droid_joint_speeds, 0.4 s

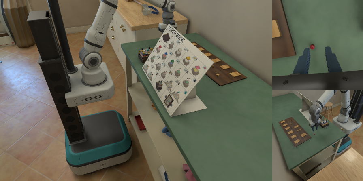R joints -10 23 94 -7 64 103, 590 69 921, 0 -10 -99, -100 0 0, 30. Torso joints 359. Base. Camera 12 -1033 1506, 23 73 -64, 95 -31 -1

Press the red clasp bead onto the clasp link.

[-0.03, 0.13, -0.05, -0.03, -0.08, 0.05, 0.73, 0.000, 0.000, 0.000, 0.000]
